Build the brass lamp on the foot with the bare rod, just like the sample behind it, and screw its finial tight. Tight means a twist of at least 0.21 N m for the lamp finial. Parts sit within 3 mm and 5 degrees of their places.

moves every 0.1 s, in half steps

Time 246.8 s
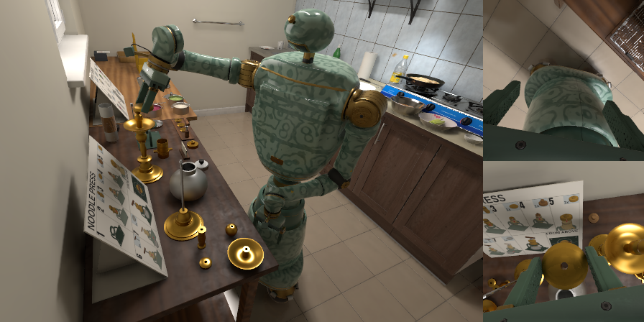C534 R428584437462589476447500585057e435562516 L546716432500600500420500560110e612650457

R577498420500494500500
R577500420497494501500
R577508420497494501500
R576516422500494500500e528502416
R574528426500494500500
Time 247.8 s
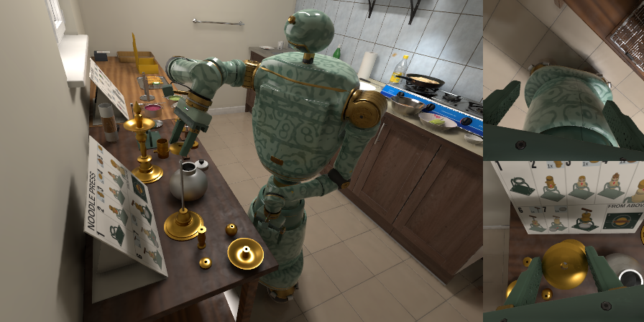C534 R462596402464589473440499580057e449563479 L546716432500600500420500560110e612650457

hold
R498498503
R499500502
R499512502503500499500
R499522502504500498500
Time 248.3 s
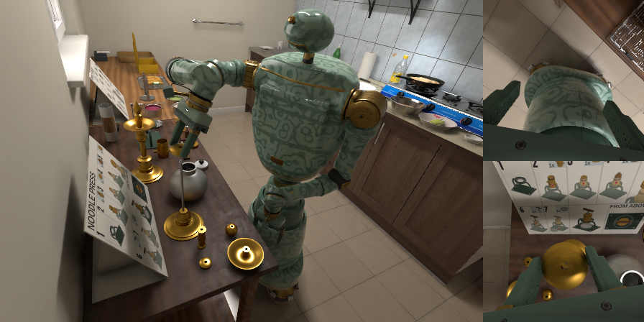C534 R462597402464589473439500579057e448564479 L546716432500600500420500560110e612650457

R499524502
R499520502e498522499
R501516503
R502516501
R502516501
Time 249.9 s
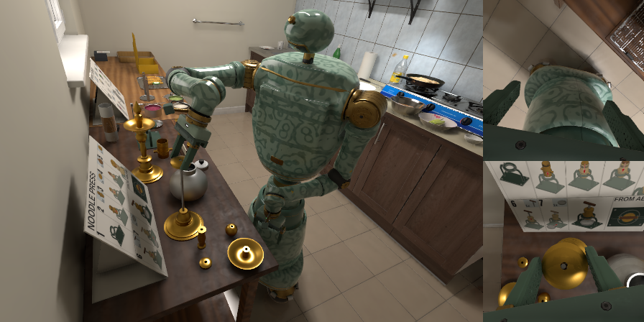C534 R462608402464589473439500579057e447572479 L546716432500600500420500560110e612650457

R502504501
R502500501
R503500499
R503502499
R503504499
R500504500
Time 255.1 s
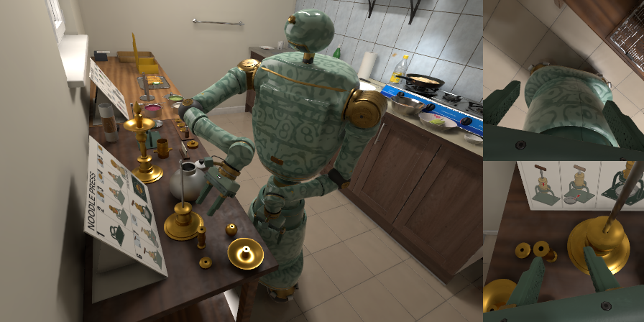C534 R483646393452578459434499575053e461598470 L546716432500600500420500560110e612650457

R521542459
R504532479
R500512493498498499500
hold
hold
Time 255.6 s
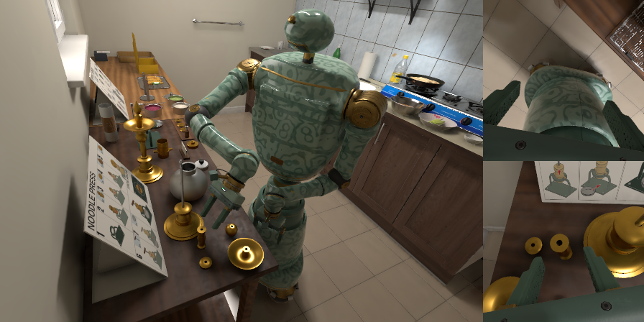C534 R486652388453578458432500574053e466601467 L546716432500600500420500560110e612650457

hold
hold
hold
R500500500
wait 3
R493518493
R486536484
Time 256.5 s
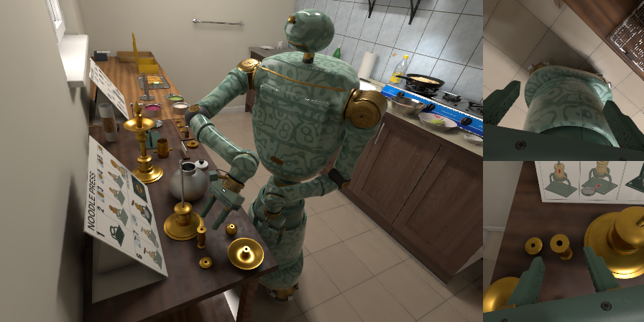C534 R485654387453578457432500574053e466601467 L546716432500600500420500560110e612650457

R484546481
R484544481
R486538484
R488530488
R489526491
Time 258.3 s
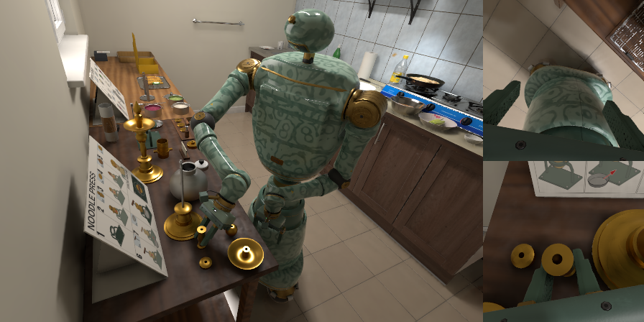C534 R480667381454578458432500574026e471606466 L546716432500600500420500560110e612650457

R500434500e479466496
R500406500e476456497
R502394501e479454496
R501384498e480448495
R501382498e482444491
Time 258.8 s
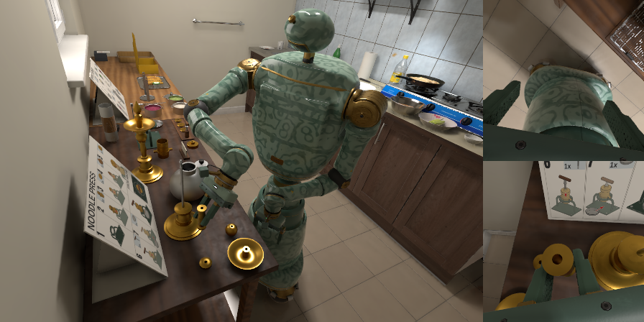C534 R480642381454578457432500573026e465596465 L546716432500600500420500560110e612650457

R497380501
R495380504500502500500
R492380509500506500500
R486382515500508500500
R478386524502512501500
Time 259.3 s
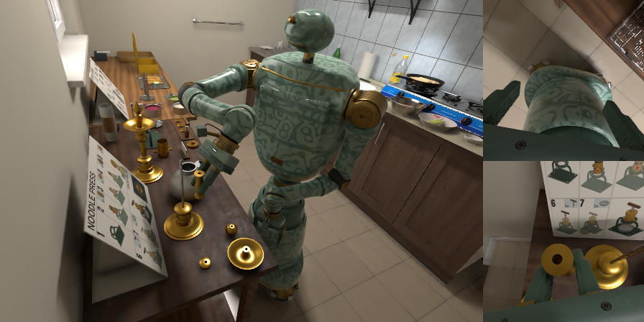C534 R478612384453578459435500576026e461580464 L546716432500600500420500560110e612650457

R468392537501516503500
R454406552499522502500
R443424566500526500500
R439456568500524500500
R445482563502518501500
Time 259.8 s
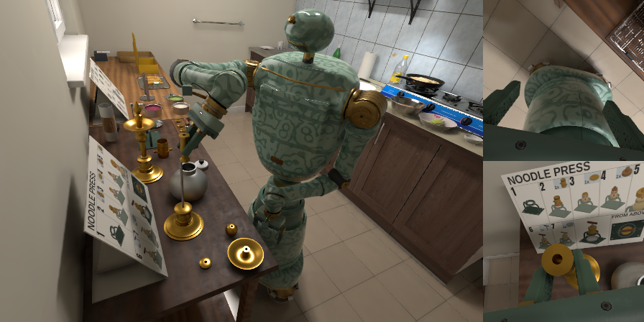C534 R465594399445578468451500587026e453564472 L546716432500600500420500560110e612650457

R466496540502512501500
hold
hold
hold
hold
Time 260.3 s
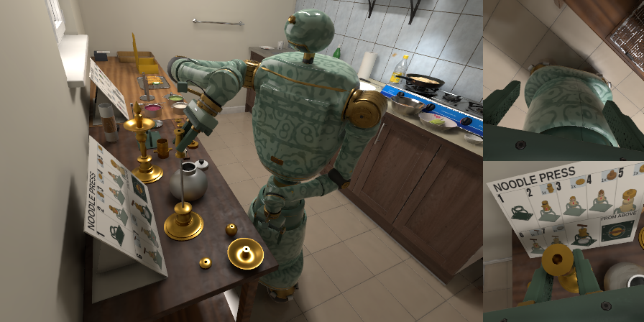C534 R462594402444578471454500589026e451562476 L546716432500600500420500560110e612650457

hold
R501496503
hold
hold
hold
R502506501
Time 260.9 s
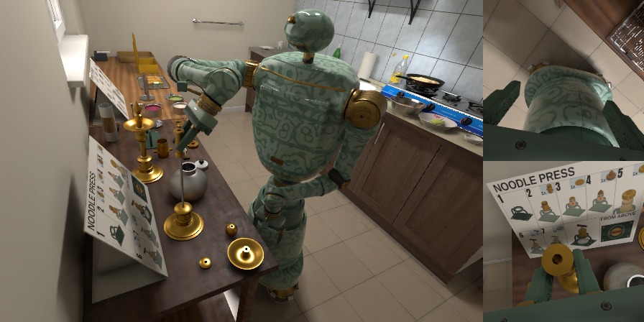C534 R462594402444578471454500589026e451562476 L546716432500600500420500560110e612650457

R503514502
R503518502
R502516501
R502516501
R502514501
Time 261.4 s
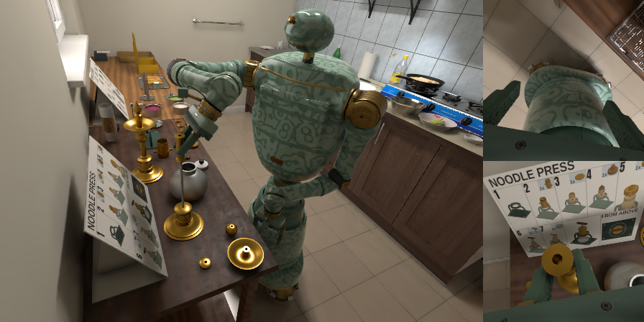C534 R462598402444578471454500589026e450564476 L546716432500600500420500560110e612650457

R502508501
hold
hold
hold
R500504500
R500512500
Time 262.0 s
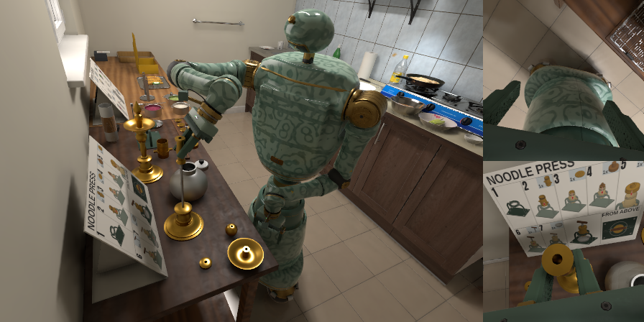C534 R462600402444578471454500589026e450566476 L546716432500600500420500560110e612650457

R500516500
R502514501
hold
R502500501
hold
hold
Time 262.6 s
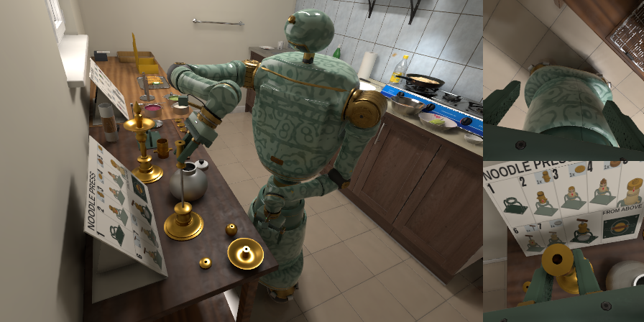C534 R462603402444578471454500589026e450568476 L546716432500600500420500560110e612650457

R502526501
R502556501
R501578503e498560503
R501582503
R501586503
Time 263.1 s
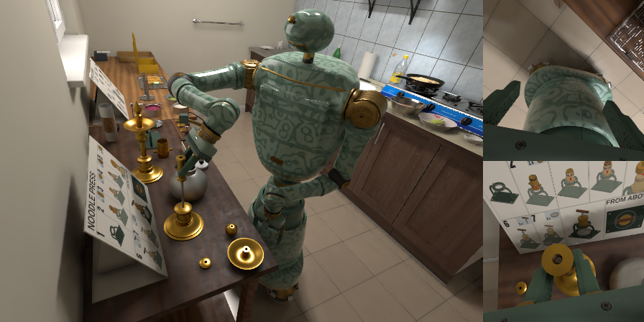C534 R462618402444578471454500589026e450578476 L546716432500600500420500560110e612650457

R502586501
R503586502
R503582502
R502568501
R502552504
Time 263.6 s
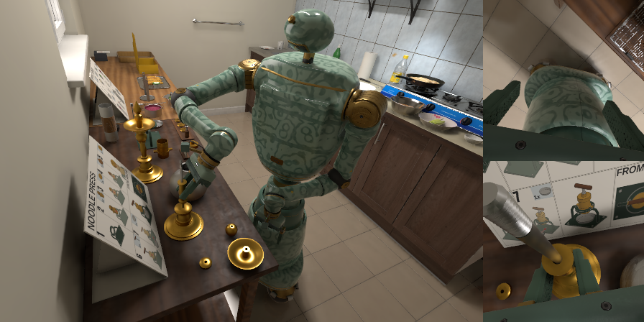C534 R462640402444578471454500589026e452591477 L546716432500600500420500560110e612650457

R502534504
R502520504
R503508502
R503502502501500498519
hold
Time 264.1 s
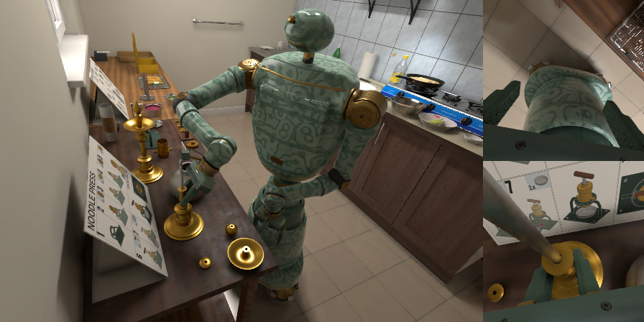C534 R462645402444578471454500589038e453594478 L546716432500600500420500560110e612650457

hold
hold
hold
hold
R520472510500498500500
R542450519500494500524
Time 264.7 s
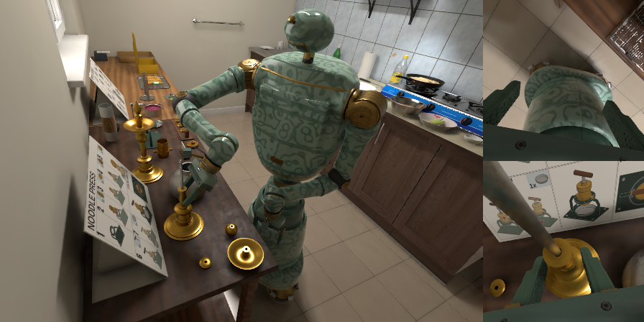C534 R463644403445578471453500588045e452594478 L546716432500600500420500560110e612650457

R558458517500482500500
R562486510500470500500
R556510504500464500500
R549522500500462500500
R548526499500462500500
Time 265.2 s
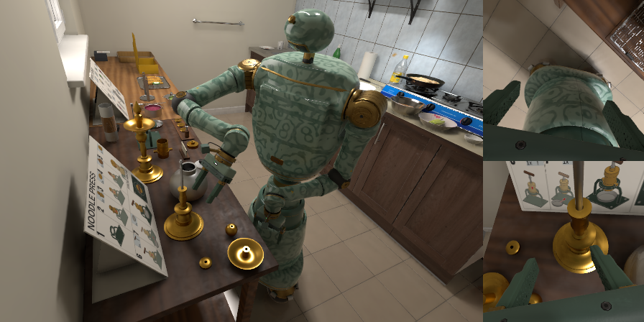C534 R479642405455578456430500571069e452594479 L546716432500600500420500560110e612650457

R546524498500460500500
R546526498500460500500
R548526499500462500500e495510511
R548526502499462497500e496506510
R548524502499460497500
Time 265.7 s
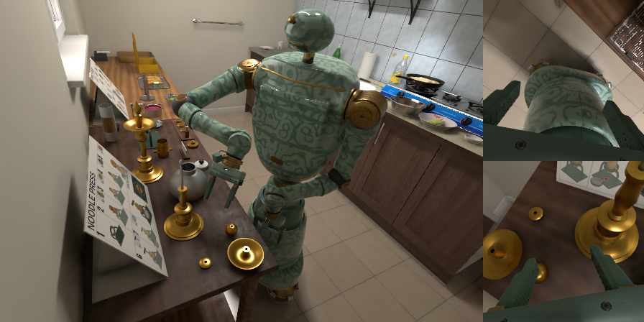C534 R492648405473578443409500542069e451598482 L546716432500600500420500560110e612650457

R547524500500460500500
R547526500500462500500
R548528499501462498500
R546534498501464498500
R535544489498472499500
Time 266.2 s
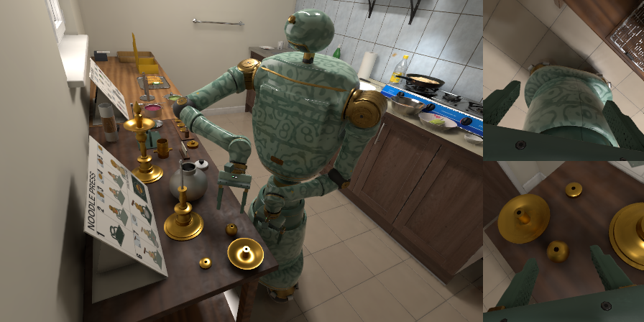C534 R504657404494578438400500510069e451601483 L546716432500600500420500560110e612650457

R519552481498484499500
R508538486500492500500
hold
R500500500
hold
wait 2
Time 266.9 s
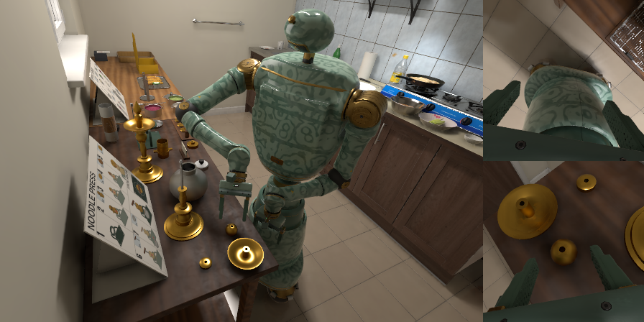C534 R505663402497578437400499504069e454604483 L546716432500600500420500560110e612650457

hold
R499500497
hold
hold
hold
R502516492e506502494
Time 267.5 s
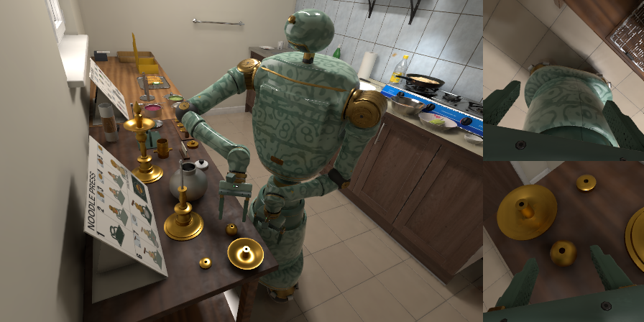C534 R505663401497578437400500504069e454604483 L546716432500600500420500560110e612650457

R503534483e513510489
R502536482
R499528486
R500522488
R502520489
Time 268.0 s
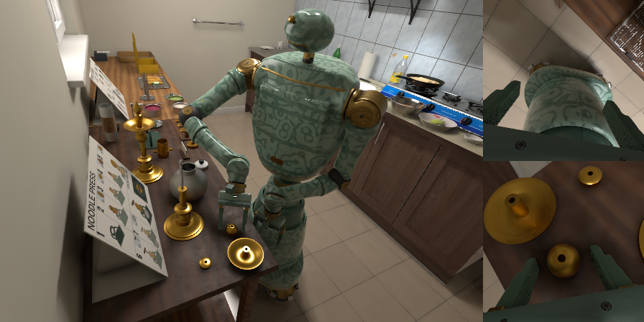C534 R505671397497578437400499504069e458608480 L546716432500600500420500560110e612650457

R501512494
hold
hold
R500500500500500500462
R500500500
hold
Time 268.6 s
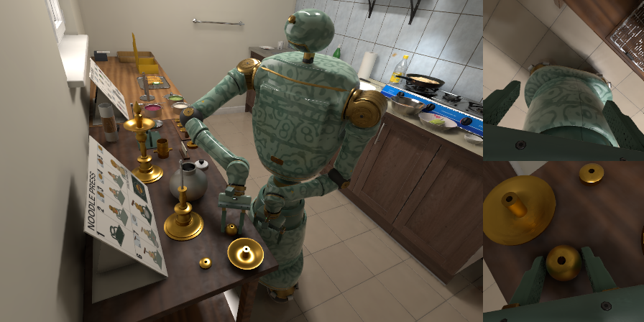C534 R505673396497578437400499504042e458608480 L546716432500600500420500560110e612650457

hold
hold
hold
R500468500500502500500
R500436500500506500500e484468495
R498408499498514499500e484456488
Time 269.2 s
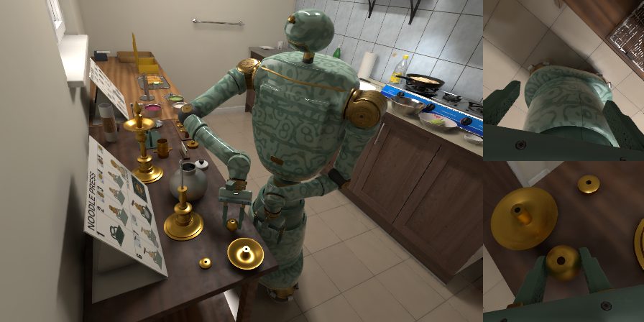C534 R505667396496578437400500506042e457606479 L546716432500600500420500560110e612650457

R494394501500522500500
R486388503500530500500
R477386507500536500500
R465390516499538502500e489442484
R453394523499538502500e485432491
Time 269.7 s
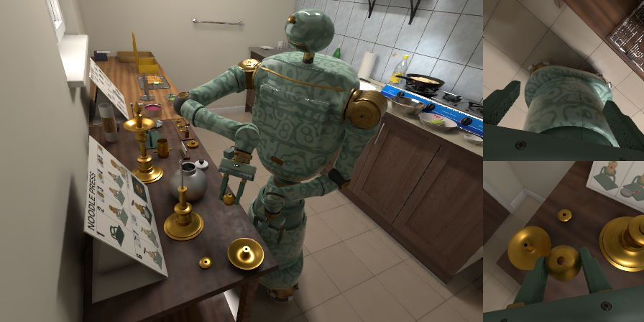C534 R499637399478578441407500536042e454593475 L546716432500600500420500560110e612650457

R444398527499540502500e481430500
R438402528500540500500e480426506
R435404530500538500500
R433406532502538501500
R432408526501538503500
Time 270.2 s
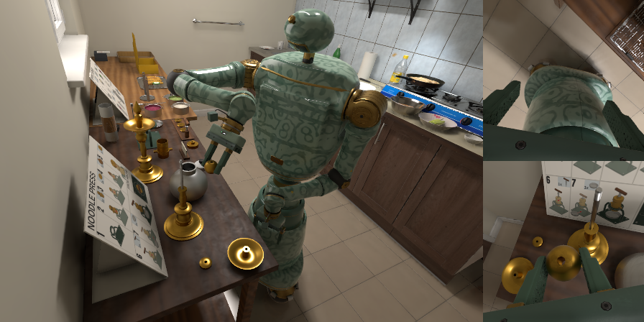C534 R483612407460578452424500565042e449574478 L546716432500600500420500560110e612650457

R430416518501540503500
R427430504499540502500
R425446489499540502500
R432468473500536500500
R445484464500528500500
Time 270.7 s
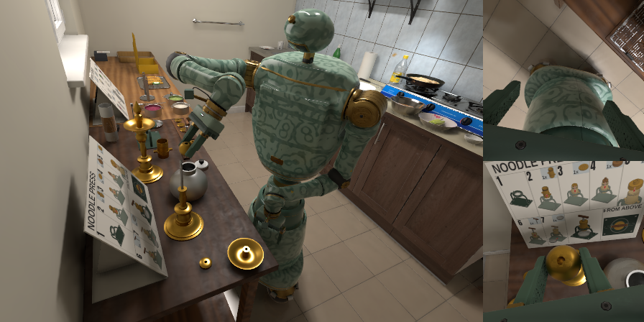C534 R465599404446579469450500587042e449560479 L546716432500600500420500560110e612650457

R468496476499516502500
R488498493
hold
hold
hold
hold
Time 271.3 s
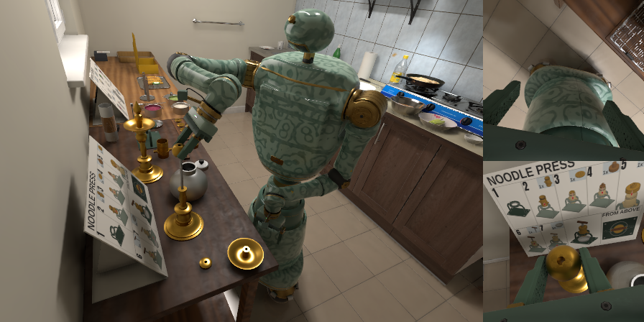C534 R462599402444578471454500589042e450560477 L546716432500600500420500560110e612650457

R503504502
R506512501
R506514501
R503512502
R502512501
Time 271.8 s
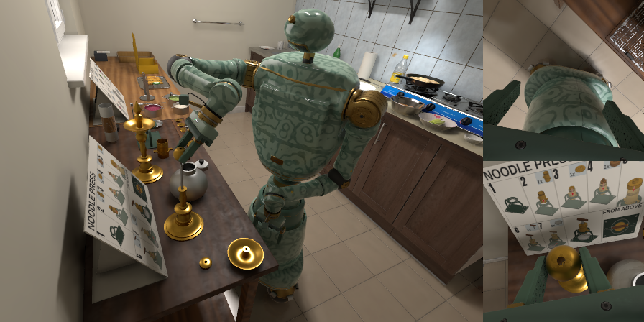C534 R463603402444578471454500589042e450561477 L546716432500600500420500560110e612650457

R502514501
R502508501
hold
hold
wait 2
R502506501
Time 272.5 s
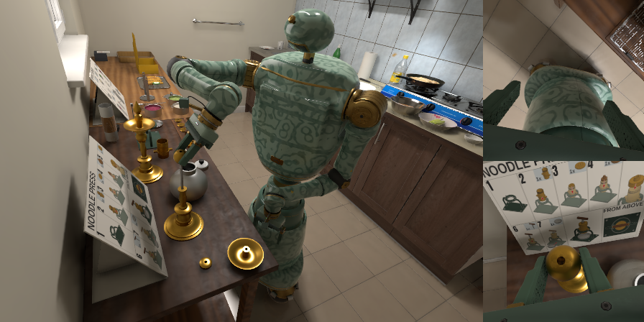C534 R463605402444578471454500589042e450562477 L546716432500600500420500560110e612650457

R502512501
R502516501
R502512501e498516499
R502508501
hold
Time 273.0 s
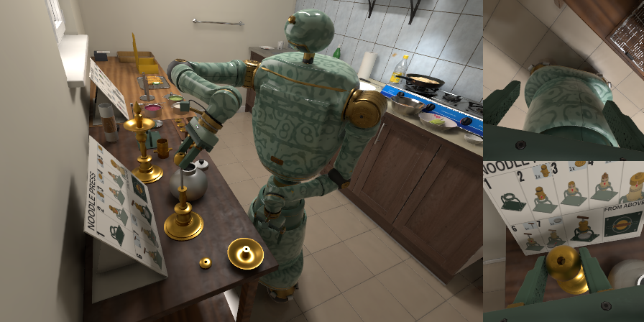C534 R463607402444577470454500589042e450565476 L546716432500600500420500560110e612650457

hold
R501504503
R501500503
hold
R501502503
R501504503
R501506503
R501508503
hold
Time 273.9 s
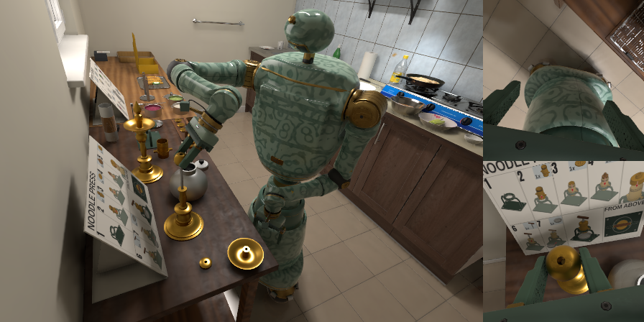C534 R463607402444577470454500589042e450565477 L546716432500600500420500560110e612650457

hold
R501504503
R499500502
R498502503
hold
R499502502
R501500503
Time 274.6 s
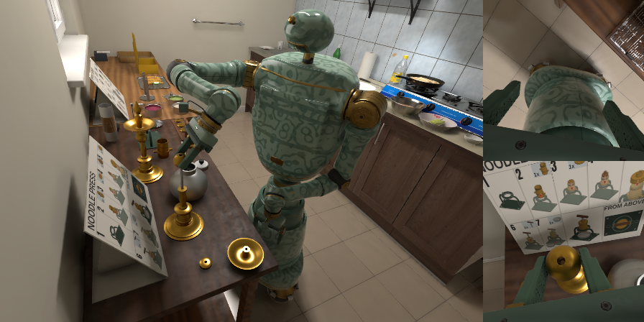C534 R462608402445578471454500589042e450565477 L546716432500600500420500560110e612650457

R501500503
hold
R501498503
hold
R501502503
R501524503
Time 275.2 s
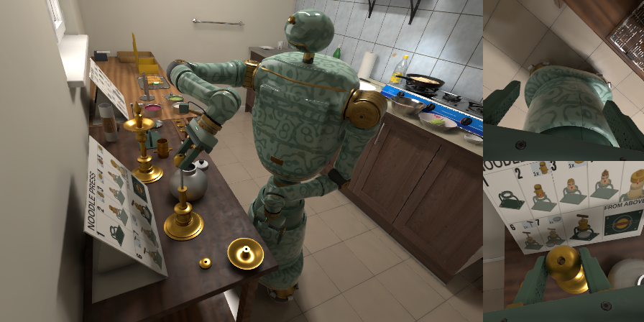C534 R462609402444578471454500589042e450566477 L546716432500600500420500560110e612650457

R501550503
R501570503
R501576503
R502562504
R503546502
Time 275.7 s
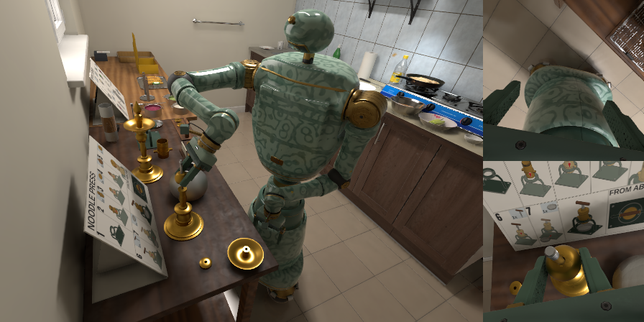C534 R462625402444578471454500589042e450576476 L546716432500600500420500560110e612650457

R502530504
R502518504
R502508504
R501502503500500500519
hold
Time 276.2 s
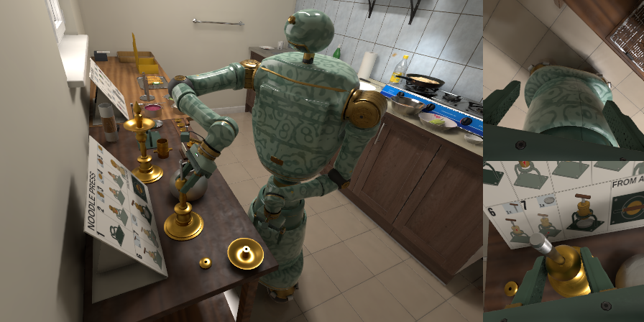C534 R462630402444578471454500589060e450579476 L546716432500600500420500560110e612650457

R502498501
hold
hold
hold
R524472510
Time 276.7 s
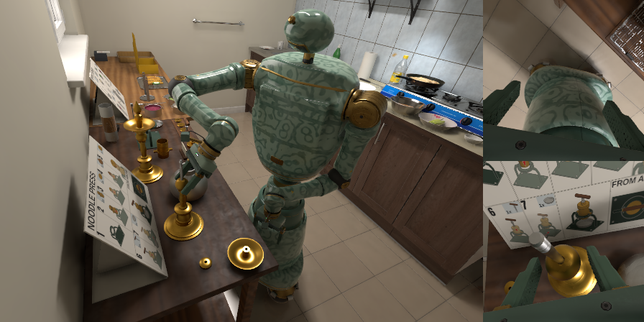C534 R462630402444578471454500589061e450579476 L546716432500600500420500560110e612650457

R552448515500496500503
R580448507500488500500
R597470491500480500500
R594508466500470500500
R576542446500464500500
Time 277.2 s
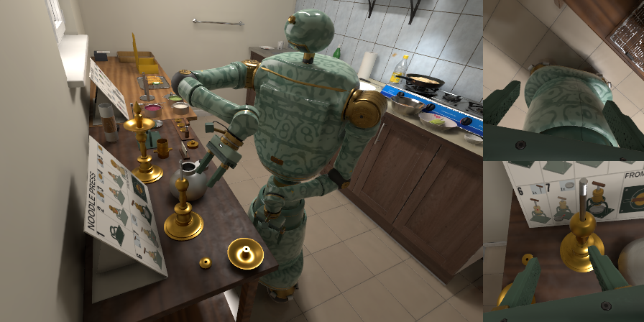C534 R482623401449578463441500581064e456573469 L546716432500600500420500560110e612650457

R548570433500464500500
R528584428500464500500
R514590427498464499500
R507590427498466499500
R503592429498468499500
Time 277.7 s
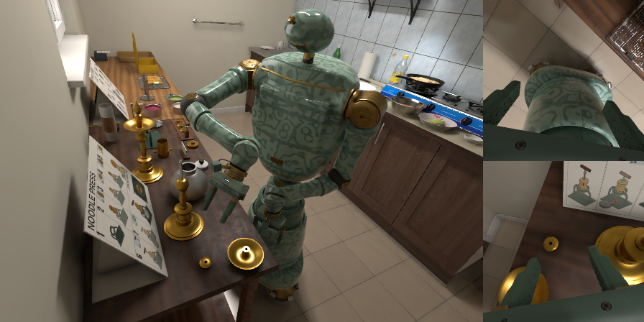C534 R490641384461578451421499562064e464591465 L546716432500600500420500560110e612650457

R501592433498472499500
R496582446498480499500
R489568460497488501500e531526491
R491540480497494501500
hold
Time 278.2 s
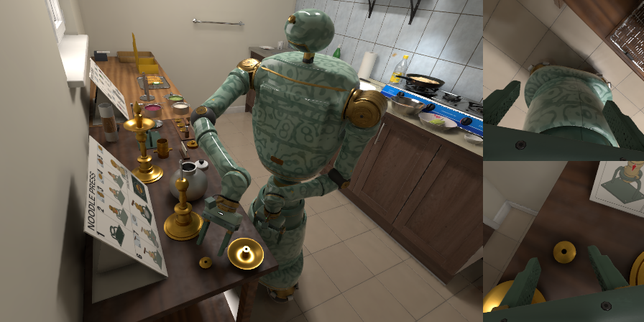C534 R489663370471578445411499546064e472600462 L546716432500600500420500560110e612650457

hold
hold
R493518489
R489534479
R492536479
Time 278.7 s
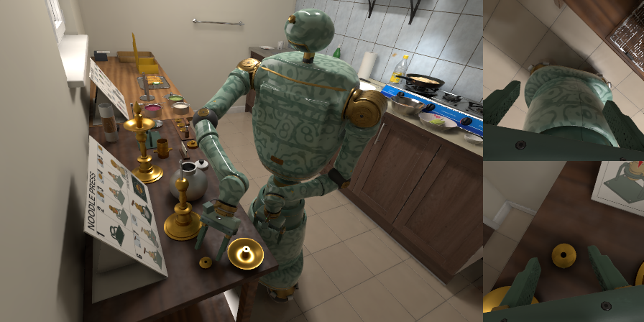C534 R488666368471578444411500546064e475602461 L546716432500600500420500560110e612650457

R493530484
R493526489
R496522491
R497512493
hold
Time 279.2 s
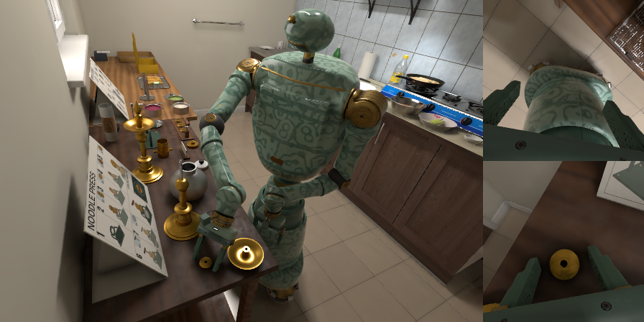C534 R486673364471578444411500546064e481605459 L546716432500600500420500560110e612650457

hold
R501498503500500500462
hold
R500500500
hold
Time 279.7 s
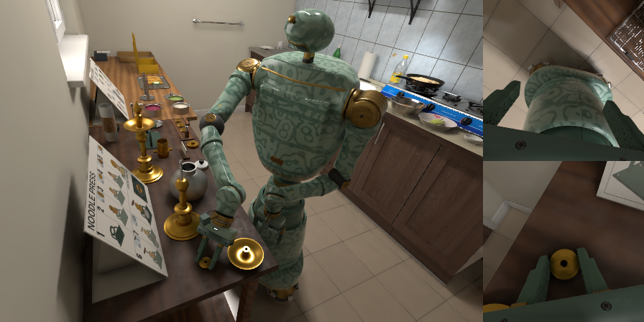C534 R486673364471578444411500546037e481605459 L546716432500600500420500560110e612650457

hold
hold
R500470500
R500436500e468466502
R498408499e461452499
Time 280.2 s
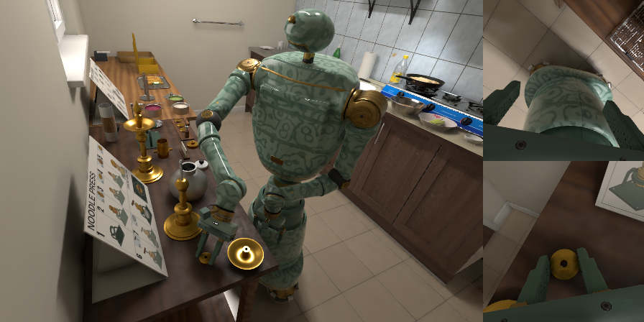C534 R486665364471578444411500546037e477602459 L546716432500600500420500560110e612650457

R500396500e464448501
R500388500e468444499
R498384499e472440499
R496384502500502500500e477440500
R494382506500504500500e477438503
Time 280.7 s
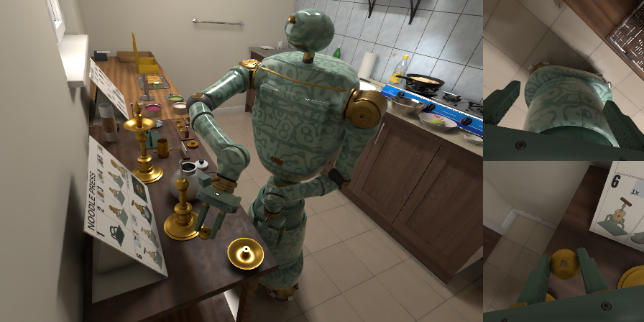C534 R486636365471578444412500547037e469587459 L546716432500600500420500560110e612650457

R487386518500508500500e475440506
R481392531500514500500e473440514
R469398547500520500500e469438521
R462406559500526500500
R453418572500530500500
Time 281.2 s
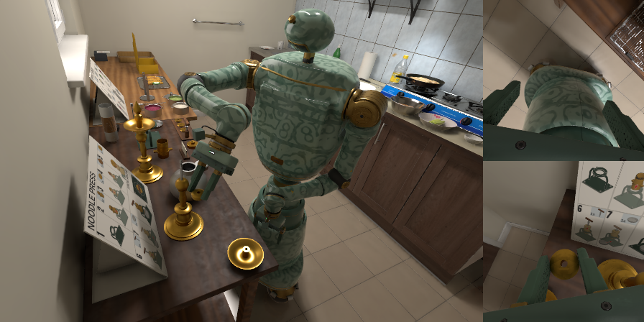C534 R479610376462577449420501560037e461572464 L546716432500600500420500560110e612650457

R450430582502534501500
R445444590502536501500
R442456594503538499500
R446474589503534499500
R455490573502528501500
